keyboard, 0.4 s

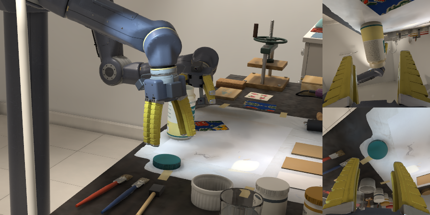R 45 439 1201, 15 98 -10, 82 -6 56, 84. L 102 409 1494, -26 25 -93, 96 -5 -28, 109. Camera 515, 1 29 96, 100 -5 0

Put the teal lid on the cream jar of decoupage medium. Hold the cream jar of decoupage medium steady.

R> a5 f12 w14 q19 j5 x1 L> a3 f1 s1 i1 j2
